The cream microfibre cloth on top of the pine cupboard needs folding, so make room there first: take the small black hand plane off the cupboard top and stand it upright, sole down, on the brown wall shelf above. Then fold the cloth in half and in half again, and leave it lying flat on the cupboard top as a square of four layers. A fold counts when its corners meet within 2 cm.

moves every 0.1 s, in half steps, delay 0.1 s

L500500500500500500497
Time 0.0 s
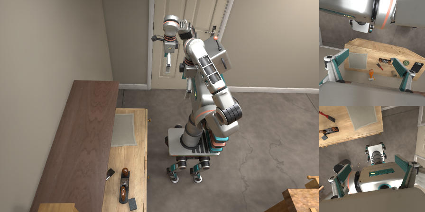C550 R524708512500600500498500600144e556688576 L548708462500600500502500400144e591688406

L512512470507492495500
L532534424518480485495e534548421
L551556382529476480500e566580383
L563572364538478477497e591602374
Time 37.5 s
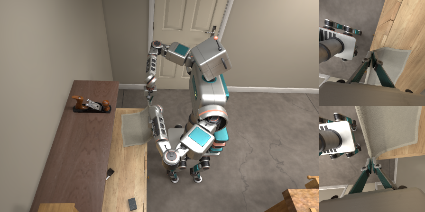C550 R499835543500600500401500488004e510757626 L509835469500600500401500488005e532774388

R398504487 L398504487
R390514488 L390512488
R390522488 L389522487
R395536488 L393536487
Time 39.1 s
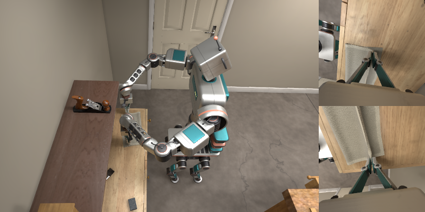C550 R453855538500600500401500488004e504770602 L463854464500600500401500489005e521781403

R476516498500496500500 L481516501498494499500
R467526498 L475526500
R467530498500496500500 L473530499500496500500
R476528498 L480528498
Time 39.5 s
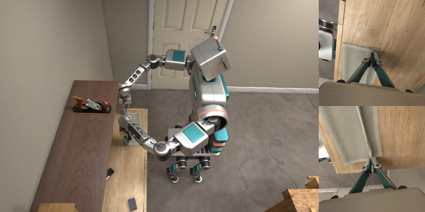C550 R450857537500600500401500486004e504772599 L461857464500600500401500486005e520782405

R485522499500498500511 L487522500502498501511
R488514500 L491514500
R491508500500498500516 L491506500500500500515
R489498499 L489496499
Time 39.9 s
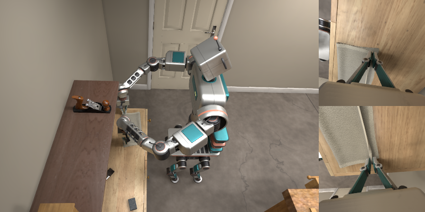C550 R446861537500600500401500485015e504775596 L458861464500600500401501485008e520784407

R488486498 L487482500
R487462500 L485460499
R489442503500500500512 L488442498499504502503
R501432519 L494438499501514503500
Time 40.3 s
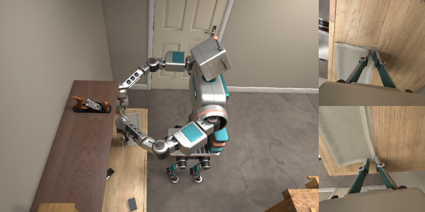C550 R444859537500600500401500485020e504774594 L456858464501600500401501485020e519783408

R516434541500500500511 L504448500501528503503
R536446568 L513466500503544504500
R551454590500500500511 L522480501503556504503
R562460604 L529490502504566505500
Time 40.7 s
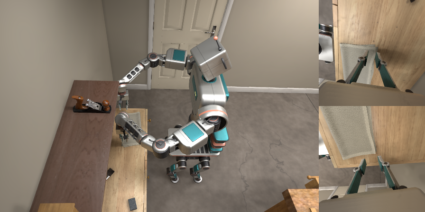C550 R445849541500600500401500484043e504767602 L456850463499600500400499495026e519777406

R568462610499500497511 L531494501504570505503
R568464613 L530494503504570505500
R568466613499500497505 L530496503503570504503
R568466613 L530494503503570504500
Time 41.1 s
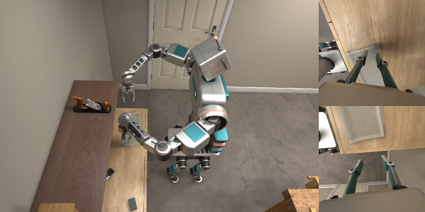C550 R457841560499600500401499484065e509761625 L461848464497600504407496537032e522775401

R564468608501500498500 L530496503503570504503
R547478576 L531494501504570505500
R525488541 L530496503504570505503
L530496500505570503500
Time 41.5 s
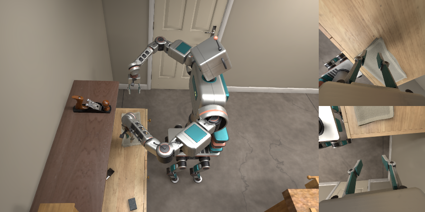C550 R467836578499600499401499485070e519757644 L466847464496600507430493571038e524774397

L529496502505570503500
L531494501504570505500
L530494503504566505500
L521496503503548504500
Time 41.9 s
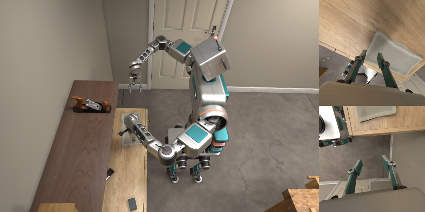C550 R468836580500600500401500485070e520757645 L471846465497599511465489593041e527772394

hold
L502500501
L500500500
hold
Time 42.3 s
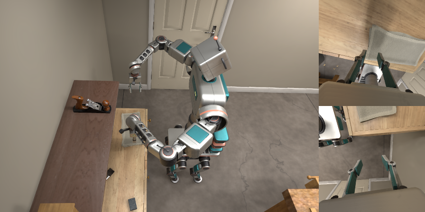C550 R468836579500600500401500485070e519757645 L474846465498599512485488598041e528771392

hold
L500544504500504500500
L501584507500506500500
L502602508
L500586504e497538510
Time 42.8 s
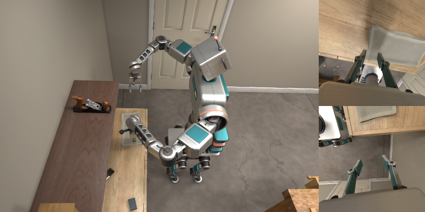C550 R468835579500600500401500485070e519757645 L474851465499599512487488598041e528774393

L500560500
L500542500
L500528500
L500520500500500500494
